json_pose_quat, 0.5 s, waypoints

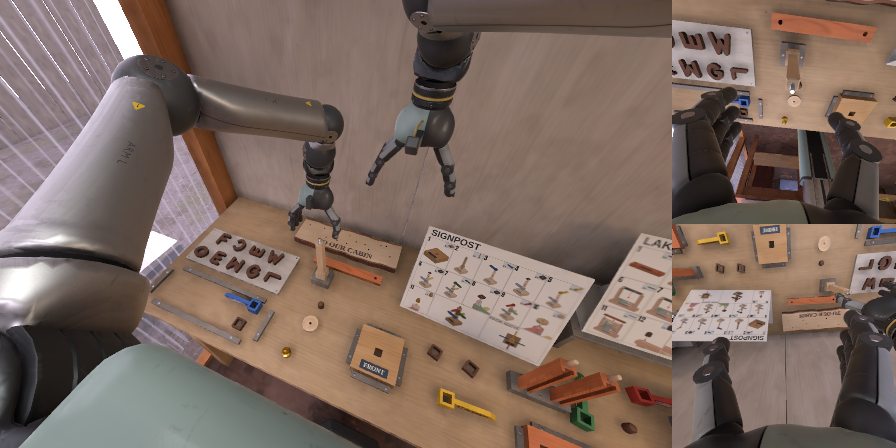R 560 47 532, 0 0 -100, 0 100 0, 126, tips 0 -75 145, 23 74 147, 0 74 147, -23 74 147. L 572 274 292, -15 4 -99, 1 -100 -5, 105, tips 0 63 145, 23 -60 147, 0 -60 147, -23 -60 147. Base. Camera 133 32 834, 64 26 -73, 37 -93 0
{"right": {"position": [0.560, 0.047, 0.532], "rotation": [0.001, 0.000, -1.000, 0.001], "gripper": 0.126, "thumb": [0.000, -0.075, 0.145], "index": [0.023, 0.074, 0.147], "middle": [0.000, 0.074, 0.147], "ring": [-0.023, 0.074, 0.147]}, "left": {"position": [0.572, 0.274, 0.292], "rotation": [0.022, -0.997, -0.009, 0.073], "gripper": 0.105, "thumb": [0.000, 0.063, 0.145], "index": [0.023, -0.060, 0.147], "middle": [0.000, -0.060, 0.147], "ring": [-0.023, -0.060, 0.147]}, "base": [0.000, 0.000, 0.000]}

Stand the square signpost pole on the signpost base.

{"right": {"position": [0.559, 0.049, 0.533], "rotation": [0.000, 0.000, -1.000, 0.001]}, "left": {"position": [0.577, 0.271, 0.274], "rotation": [0.024, -0.997, -0.008, 0.070], "gripper": 0.074, "thumb": [0.000, 0.050, 0.145], "index": [0.023, -0.039, 0.147], "middle": [0.000, -0.039, 0.147], "ring": [-0.023, -0.039, 0.147]}}
